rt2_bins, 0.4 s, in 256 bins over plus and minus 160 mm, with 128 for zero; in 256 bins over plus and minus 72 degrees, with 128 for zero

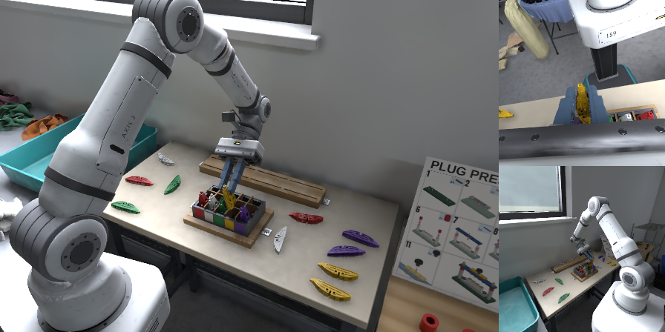R 393 -158 155, -84 4 -54, 16 97 -17, 17. Base. Camera -243 -420 688, 78 25 -57, 31 -95 0

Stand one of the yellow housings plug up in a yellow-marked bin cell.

0 136 127 113 130 139 128 232 128 128 128
